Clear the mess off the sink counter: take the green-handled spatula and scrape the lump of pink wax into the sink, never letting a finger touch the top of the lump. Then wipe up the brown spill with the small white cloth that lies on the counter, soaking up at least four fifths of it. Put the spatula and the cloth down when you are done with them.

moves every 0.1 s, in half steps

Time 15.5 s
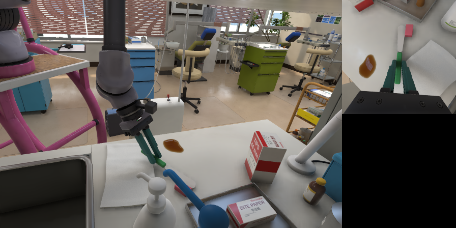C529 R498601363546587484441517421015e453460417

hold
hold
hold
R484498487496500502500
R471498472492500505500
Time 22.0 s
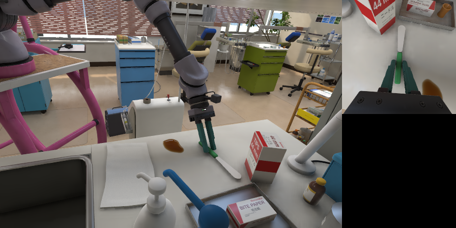C529 R542605383528582450413500451033e462484444

hold
hold
hold
hold
hold
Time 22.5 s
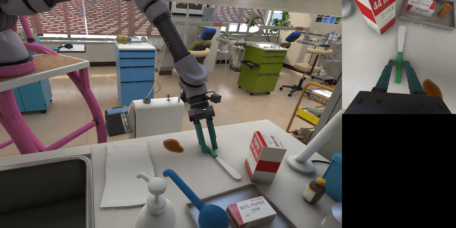C529 R542605383528582450413500451034e462484444

R498496499
R497496498
hold
R498496499
hold
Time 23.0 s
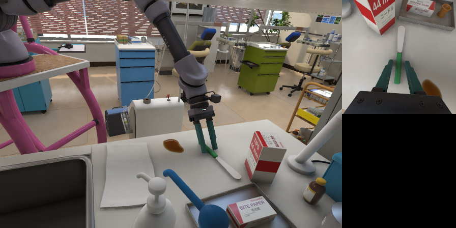C529 R541605382528582450413500451034e462483444

hold
R496474502500500500504
R487450501500500500507
R460446488497502498500
R428462472492506497503
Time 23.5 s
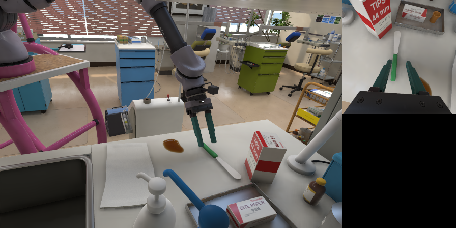C529 R536598381528581448412500452043e460477445

R407476466493508496500
R400484466494510494503
R395492470497510493500
R394492476499508494504
R394492476500508496500
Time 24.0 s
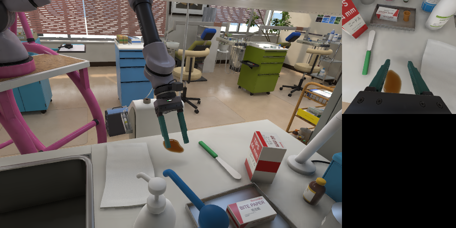C529 R510595373529578444409503458050e454472459

R394492476501508498504
R395494475499510502500
R396494473496510502503
R400504474495508504500
R409514475495506504500
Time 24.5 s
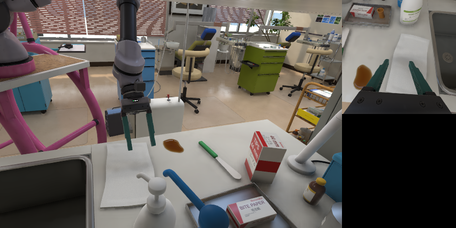C529 R484595367524577441406502465057e451473467

R435526482497504505500e510538514
R463530490e513536506
R483522496e509526501
R491510499e503514502
Re502504501
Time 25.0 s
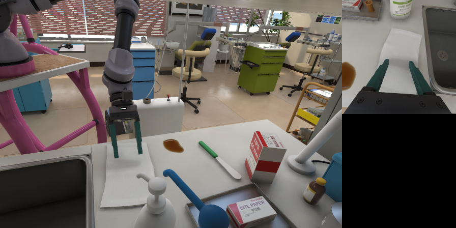C529 R477600365521577440406500466057e453481469

hold
hold
hold
hold
R499500502
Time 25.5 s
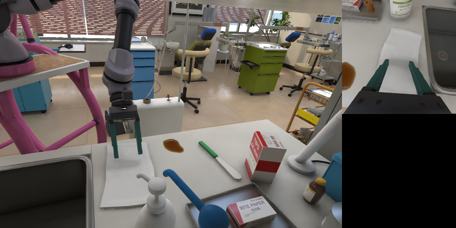C529 R477600365521577440406500466057e453481469

hold
hold
hold
R499508502
R499520502
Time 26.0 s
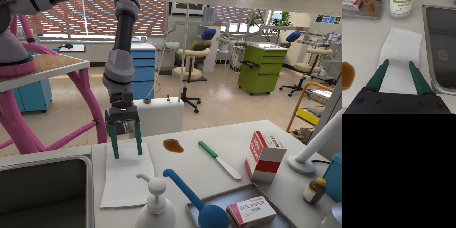C529 R477602365521577440406500466057e453482470

R500524500
R498520499
hold
R497502501
R497502501500500500490
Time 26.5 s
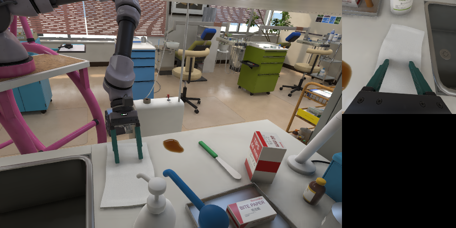C529 R477605365522577440406500466057e454486470

R497500501500500500490
R497500501500500500490
hold
R497502501500500500494
hold
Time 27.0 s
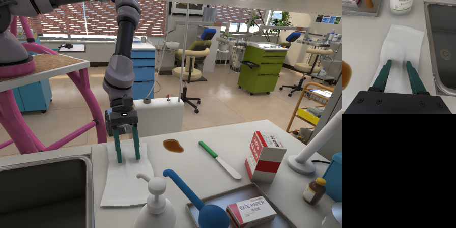C529 R477605365522576439406500466042e454487471

hold
R498500499500500500490
hold
R497502501500500500497
hold
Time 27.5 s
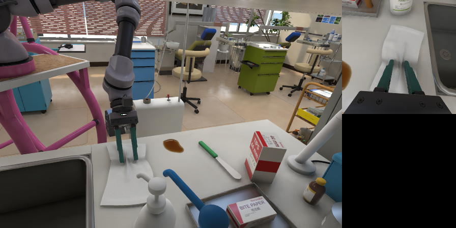C529 R477605365522576439406500466029e454487471

hold
R499500502502500501500
R499500502502500501490
R497502501502500501490
R497502501500500500497
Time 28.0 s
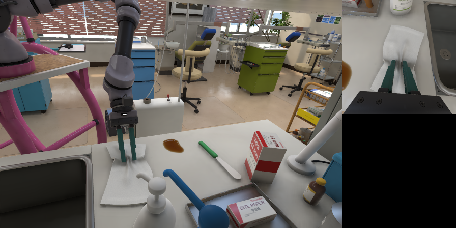C529 R477605365522577439406500466020e454487471

hold
hold
hold
R497500501502500501491
R497500501502500501491
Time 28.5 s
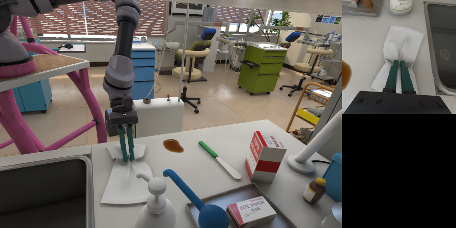C529 R477605365522577440406500466008e454487471

hold
hold
hold
hold
hold
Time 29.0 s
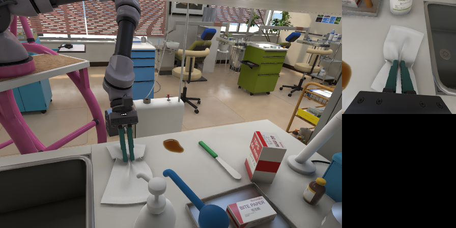C529 R477605365522577440406500466008e454486470

hold
hold
hold
hold
hold
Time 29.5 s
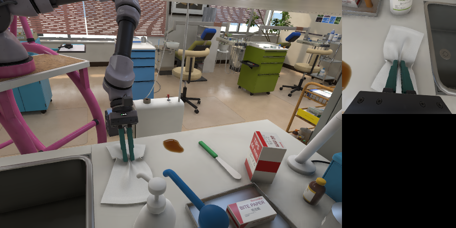C529 R477605365522577440406500466008e454486470

hold
hold
hold
hold
hold
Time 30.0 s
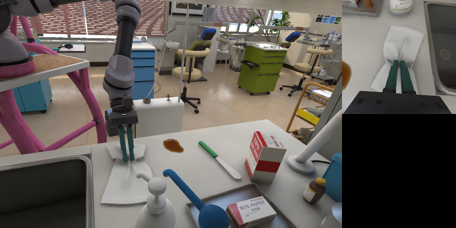C529 R477605365522577440406500466008e454486470

hold
hold
hold
hold
hold
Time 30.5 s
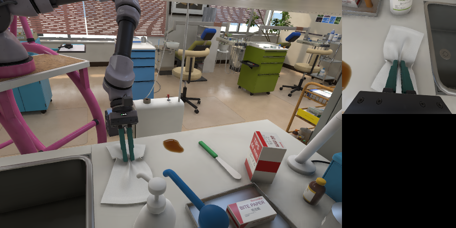C529 R477605365522577440406500466008e454486470

hold
hold
hold
hold
hold
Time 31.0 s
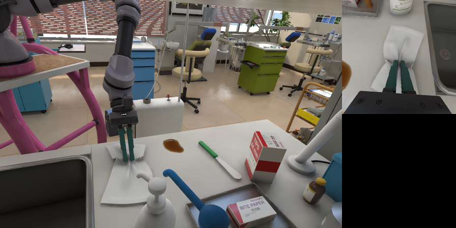C529 R477605365522577440406500466008e454486470

hold
hold
hold
hold
hold
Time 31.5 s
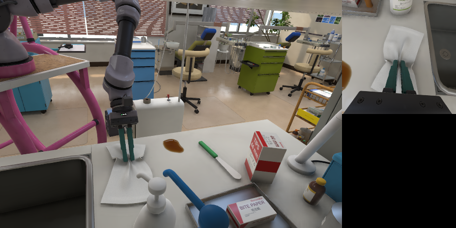C529 R477605365522577440406500466008e454486470

hold
hold
hold
hold
hold
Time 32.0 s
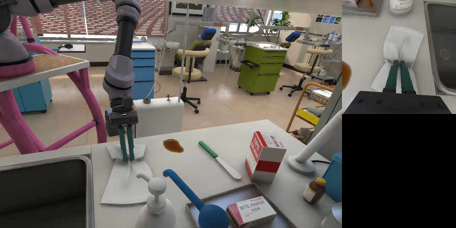C529 R477605365522577440406500466008e454486470

hold
hold
hold
hold
hold
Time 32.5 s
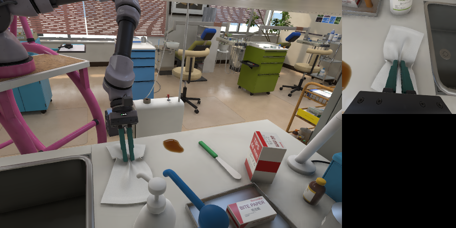C529 R477605365522577440406500466008e454486470

hold
hold
hold
hold
hold
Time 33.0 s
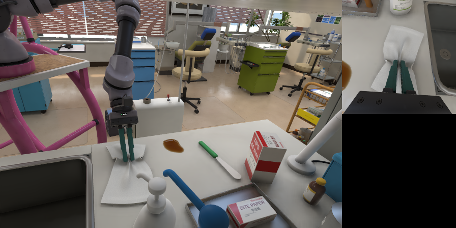C529 R477605365522577440406500466008e454486470

hold
hold
hold
hold
hold
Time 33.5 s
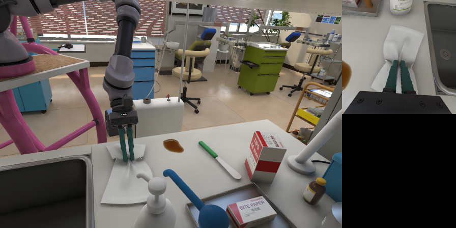C529 R477605365522577440406500466008e454486470

R508484510
R519468522500502500500
R538466541498504499500
R552476555
R561492564498504499500
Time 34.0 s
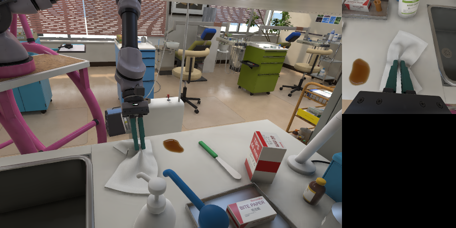C529 R486600374521576439405500468008e450479473

R560504562497506501500
R547510552
R534506536498502499500
R514502519
hold
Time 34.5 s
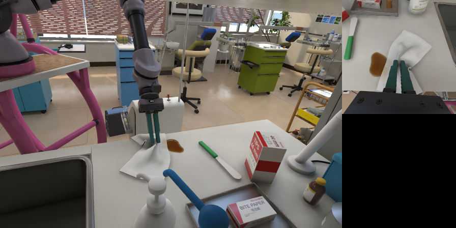C529 R496602384519575437404500471008e448480477

R498498499
hold
R502498501
R516506508
R532512516
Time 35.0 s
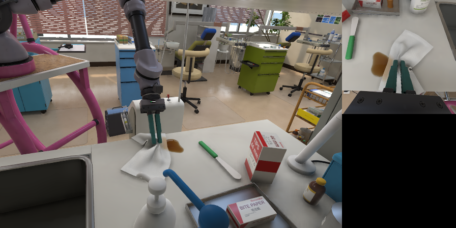C529 R498603385519575437404500471008e449481477

R542512527
R544506538
R544502543e498508506
R544500538e501508503
R548500514e511510486
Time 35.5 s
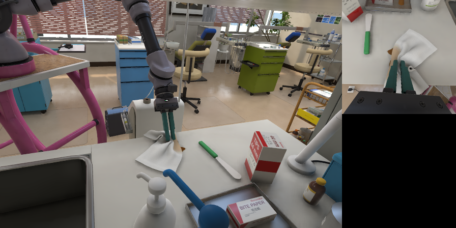C529 R510604393519575437404500471008e450484477

R546498484e521510468
R527498458e523506460
R502498449e518502464
R472498458e507496485
R452498478e495494508
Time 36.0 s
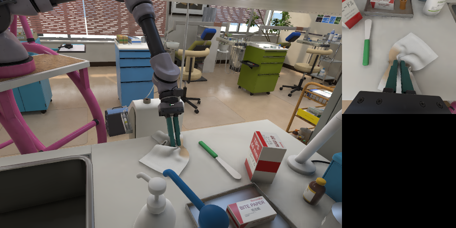C529 R511604384519575437404500471008e454484470

R449498512e483494530
R463498538e477496540
R492498552e480500535
R520498546e491504518
R541500522e508508491
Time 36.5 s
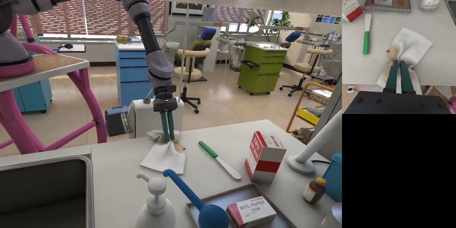C529 R509604393519575437404500471008e449483478

R548500493e520510470
R536498463e524508459
R511498450e521502461
R480498454e510498480
R454498468e497494501
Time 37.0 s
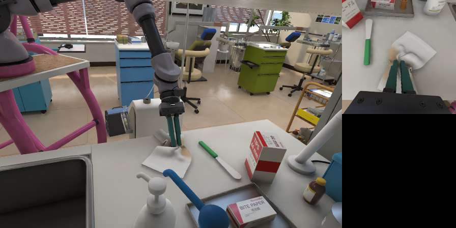C529 R512604385519575437404500471008e454484470

R441498488e488494518
R439496499e484494525
R438494489e487492520
R435490468e494490506
R431484453e499488494
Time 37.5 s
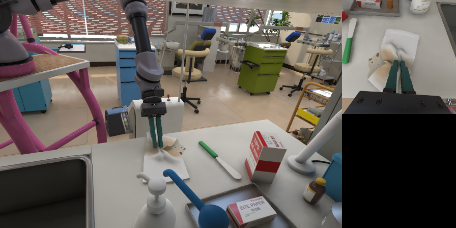C529 R496603379519575437404500471008e451482474

R429480447e500486488
R432488447502498501500e506494483
R437498447502496501500
R444508454502494501500
R457512467502494501500
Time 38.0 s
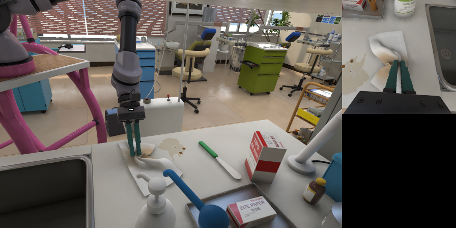C529 R481603367521576439405500468008e453482471

R475508484
R490500493500498500500
hold
hold
R499498502500500500532
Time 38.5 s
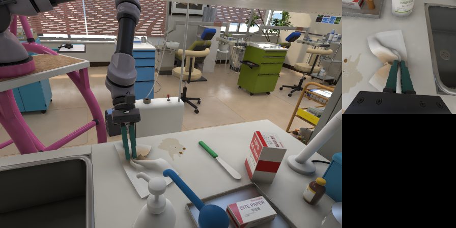C529 R479603366521577439406500466008e454484470

hold
hold
R498498499
hold
hold
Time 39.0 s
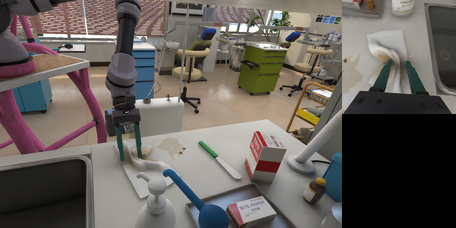C529 R479604365521577439406500466040e454484470

R499494502500500500509
R498478503
R497458505500500500509
R495432508
R495416511501500498508
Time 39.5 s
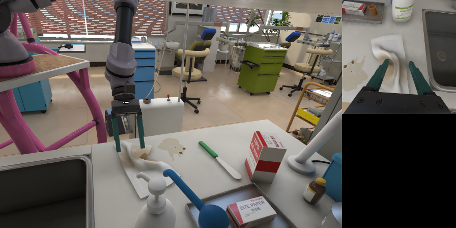C529 R479596366521577439406500466058e451476470

R494406513
R493410510500500500504
R495426511
R497446508
R498470503
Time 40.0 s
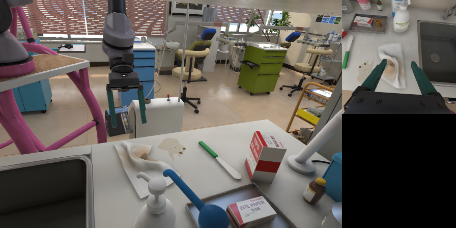C529 R478575369522577440406500466070e440455468

hold
hold
hold
hold
hold
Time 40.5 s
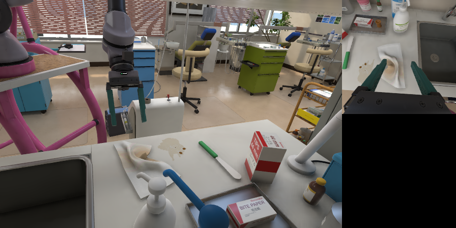C529 R478575369522577440406500466070e439454468

hold
hold
hold
hold
hold
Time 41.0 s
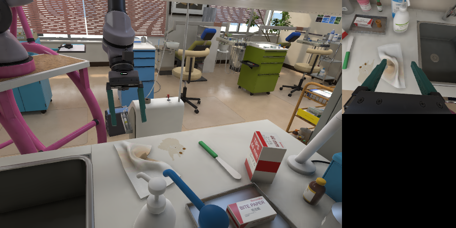C529 R478575369522577440406500466070e439454468

hold
hold
hold
hold
hold
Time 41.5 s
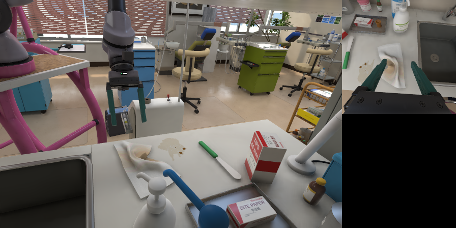C529 R478575369522577440406500466070e439454468

done
